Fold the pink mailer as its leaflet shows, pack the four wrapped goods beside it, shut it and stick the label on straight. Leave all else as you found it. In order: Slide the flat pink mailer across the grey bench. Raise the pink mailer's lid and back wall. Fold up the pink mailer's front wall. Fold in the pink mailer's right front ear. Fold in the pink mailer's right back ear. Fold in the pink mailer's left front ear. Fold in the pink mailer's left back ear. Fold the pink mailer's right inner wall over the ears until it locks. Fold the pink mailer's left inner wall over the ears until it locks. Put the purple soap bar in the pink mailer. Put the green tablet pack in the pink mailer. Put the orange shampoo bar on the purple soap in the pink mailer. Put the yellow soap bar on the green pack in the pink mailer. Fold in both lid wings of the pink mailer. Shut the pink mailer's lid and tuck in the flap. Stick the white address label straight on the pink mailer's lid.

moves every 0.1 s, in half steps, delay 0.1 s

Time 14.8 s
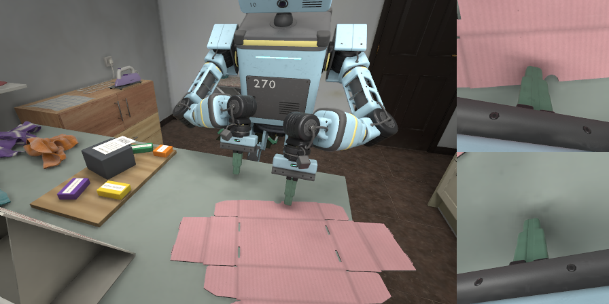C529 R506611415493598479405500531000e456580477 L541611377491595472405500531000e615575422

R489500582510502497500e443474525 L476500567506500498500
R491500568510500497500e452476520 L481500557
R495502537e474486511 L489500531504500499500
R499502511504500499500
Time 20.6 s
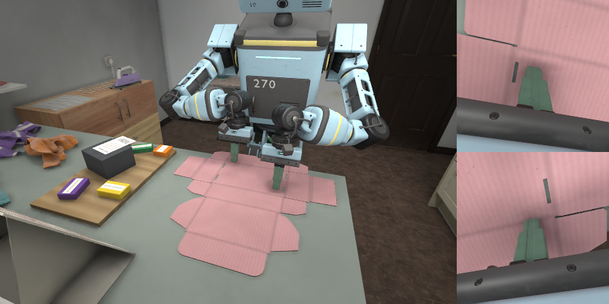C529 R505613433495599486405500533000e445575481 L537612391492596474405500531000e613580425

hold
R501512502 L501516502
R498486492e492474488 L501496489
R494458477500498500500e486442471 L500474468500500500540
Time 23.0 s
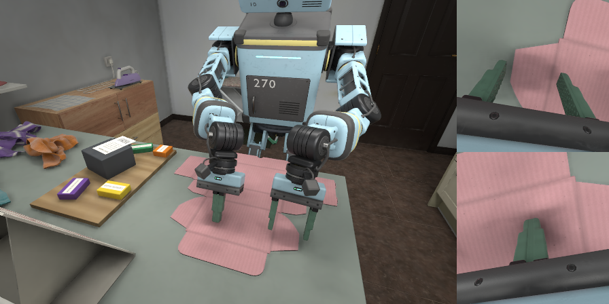C529 R492613359488592464405500532000e480554453 L536609345485594469406496533070e597562417

hold
hold
hold
L498502492
L499502490
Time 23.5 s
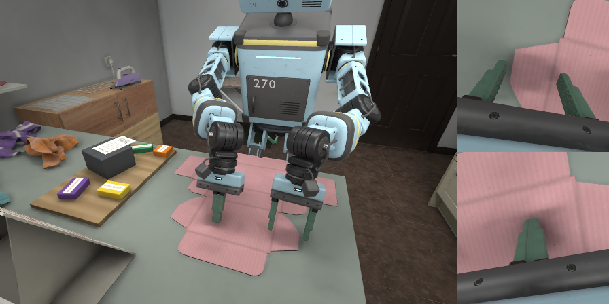C529 R492613359488592464405500532000e479554453 L536609345485594469406496533070e597562417

hold
hold
hold
L497514497
L495526497
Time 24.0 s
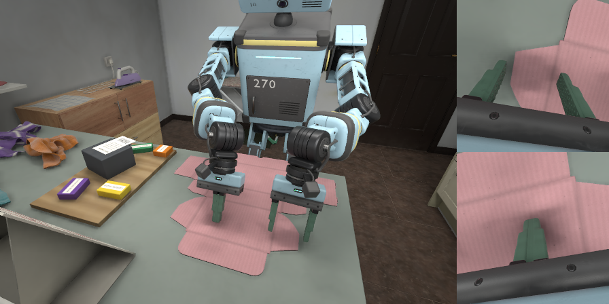C529 R492613359488592464405500532000e479554453 L535610344485594469406495533070e596562417

L484522501501500502500
L476508504
L478500505
L485496501
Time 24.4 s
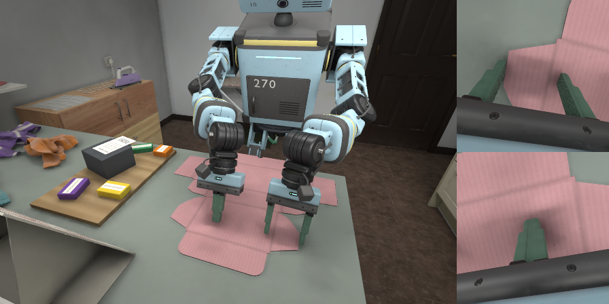C529 R492613359488592464405500532000e479554453 L534612345485594468405496532071e594563418

L486486502501502504500
L484476503502504506500
L480468504504506511500
L475464506506506517500e516492493
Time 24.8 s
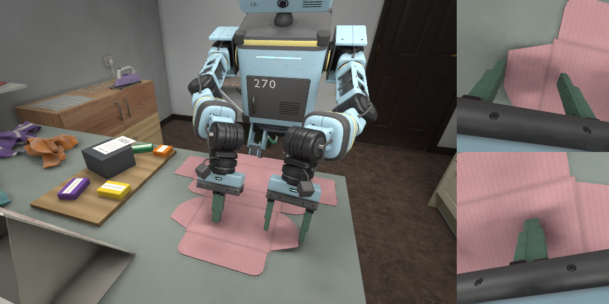C529 R491613359487592464405499532000e479554453 L533608345484594469406495533071e595562418

L470462510507508523500e516492493
L468466511508510525500
L487490504511512528500
L513516496512512532500
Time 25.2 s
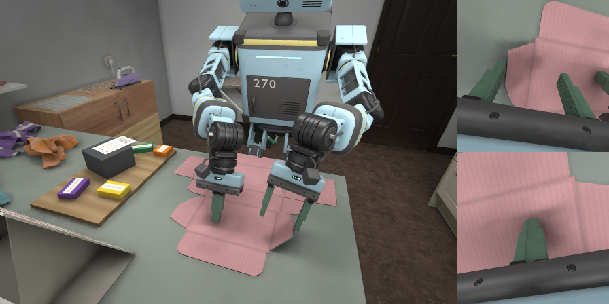C529 R491613359487592464405499532000e480554453 L530600347466591475411477539071e599561416

L527528491513512534500
L525524492511512532500
L521518493509510529500
L516516492509508527500
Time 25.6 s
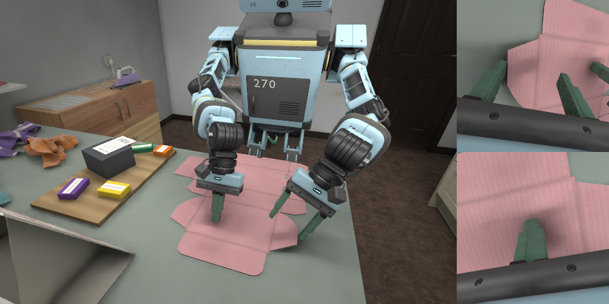C529 R491613359487592464405500532000e479554453 L534605346447584485420458543070e606566417

L503512497508508525500
L487504500507508523490
L483500499507508521500
L486498496506508519467
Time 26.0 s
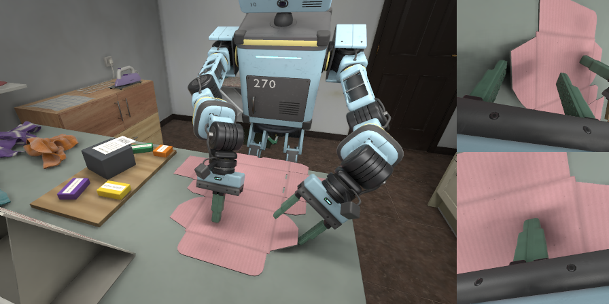C529 R491613359487592464405500532000e479554453 L534606346432573493432442545062e607568418

L490500495506506513500
L494504494504502507469
L500506494509490501500
L501510496515478499485
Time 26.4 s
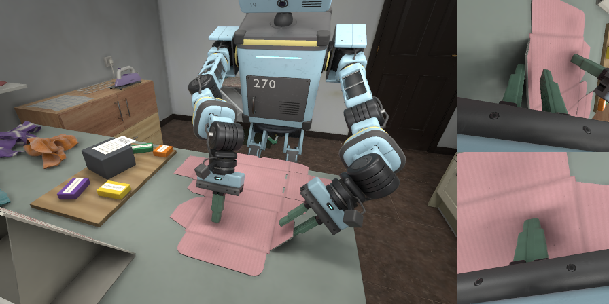C529 R491613359487592464405500532000e479554453 L533606345426568497438435544016e604565417

L501510497519474500500
L499508498519476500500
L499508498512484498497
hold
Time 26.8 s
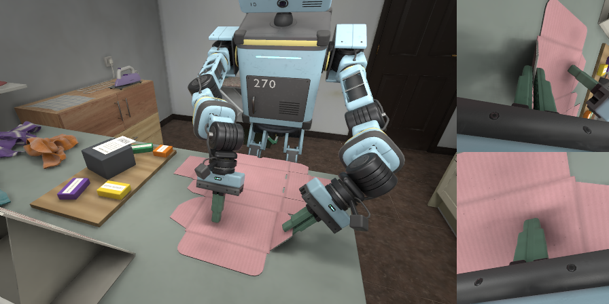C529 R491613359487592464405500532000e479554453 L534606345427568493432430524003e606568419

L499508498500498500505
hold
hold
hold
hold
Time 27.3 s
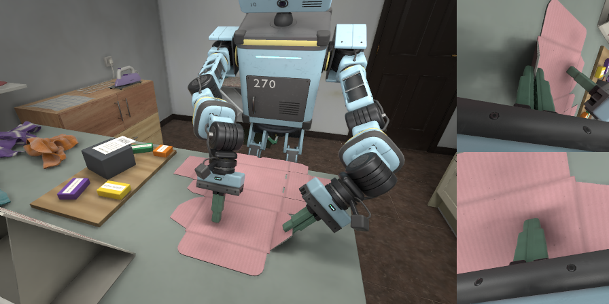C529 R491613359488592464405500532000e479554453 L534606345427568493432430522002e606569419

hold
hold
hold
hold
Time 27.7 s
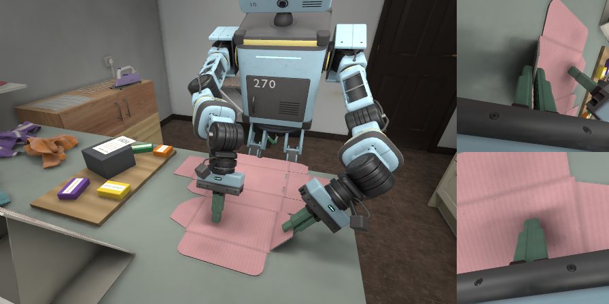C529 R491613359488592464405500532000e479554453 L534607345427568492432430523005e606570419

R506492511500500500540 L499502496500500500497
R507460521498500501540
R507456534490500503540e427500522
R512476551487500504540
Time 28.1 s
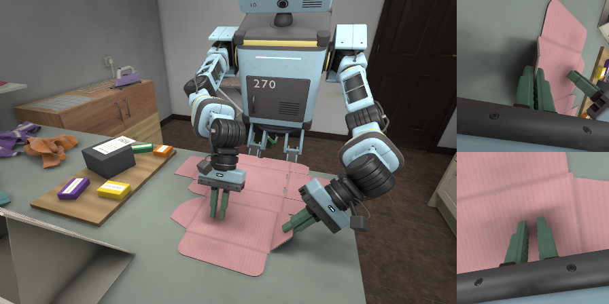C529 R492610361487592463405499532021e474555454 L534607345427568492432430523002e606570419

R515500560487500504535
R517502564483500506500
R519504576479500507500 L500504500499500498509
R523502589475500508500
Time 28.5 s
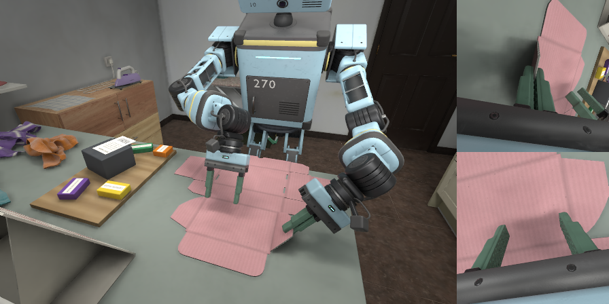C529 R495606373484587453405499532070e459559462 L534607345427568492432430523002e606570419

R525502595473500509500e452528545
R527502601473500509500
R527502603471500509500
R527502603472500511500
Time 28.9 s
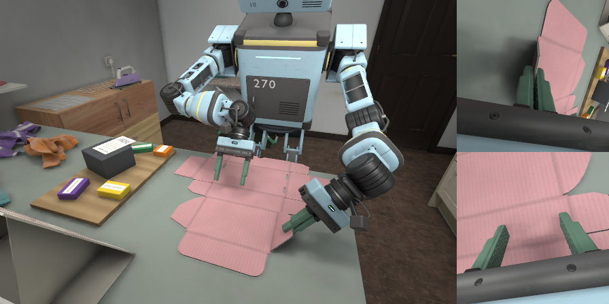C529 R501606396478573435405500531070e447567474 L534607345427568492432430523003e606570419

R526502599472500511500e492532528
R522506587475500508500e499530523
R514522556485502505500e504528518
R507538527493502504500e509526514 L501498502496502499500
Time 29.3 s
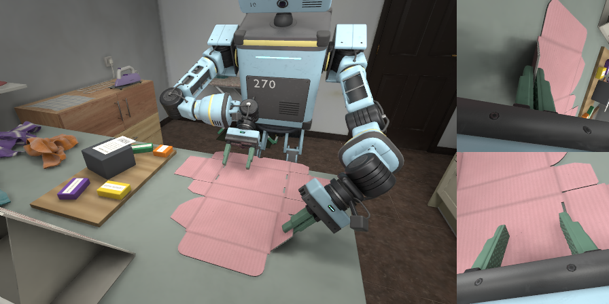C529 R506606414475558423405500531070e446573479 L534607345427568492432430523003e606570419

R503548510e508522512 L502476508485506505500
R501546504e506516511 L503454516471510509500
R501534504e502510506 L506444523468514511500
L509446527470518512500
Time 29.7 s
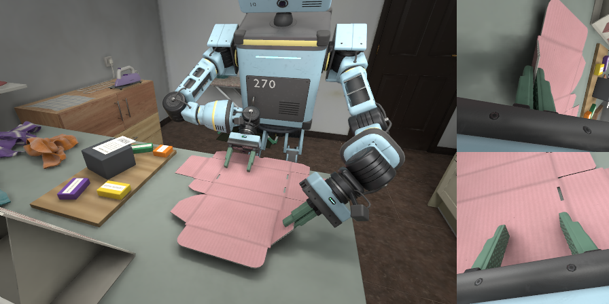C529 R507611418473553420405500532070e447576481 L534602346425565487435431533003e612574421

R494534502508500499500 L509448529472522511500
L508446531472524511500
L511450534473524509500
L514454535473524509500
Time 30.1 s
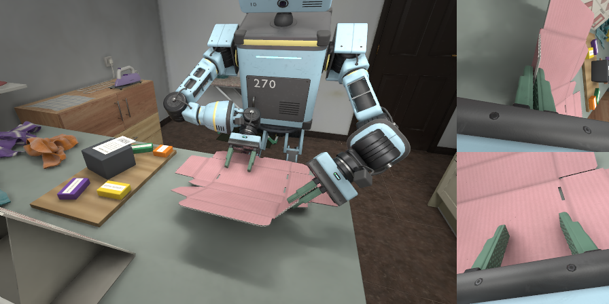C529 R507611418473551418405501532070e448577481 L536589354417554484448438559003e623580426

L514458537473526507500
L517462539473526502500
L517466539473524500500e536500507
L517470539472524503500e537502509
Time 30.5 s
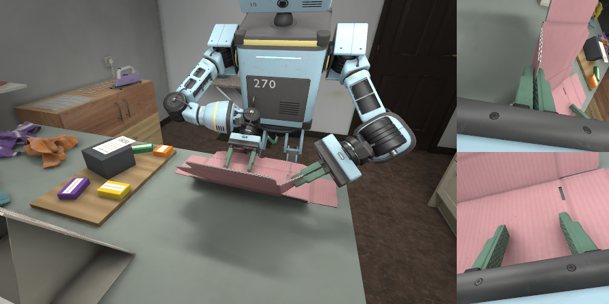C529 R507611418473551418405501532070e447577481 L540582363413548488462451579003e630582428

R497534503 L517474541470522504500
L517476541467520502500
L517480541466520500500
L517484541468520500500
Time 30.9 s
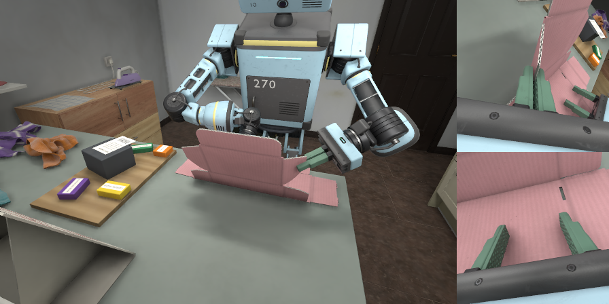C529 R508611418473551418405502532070e447577481 L543577372411544491476471592003e638584432

L517488541469520502500
L518494542467518502500
L516496543466518500500
L514500542466518499500
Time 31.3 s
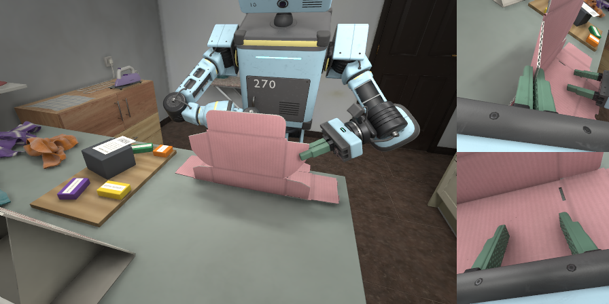C529 R508611417474551418405503532070e447577481 L547576380409541492487491599003e643586436

L513502540466520500500
L512508538466520500509
L510510537466520500500
L508512537469520502500
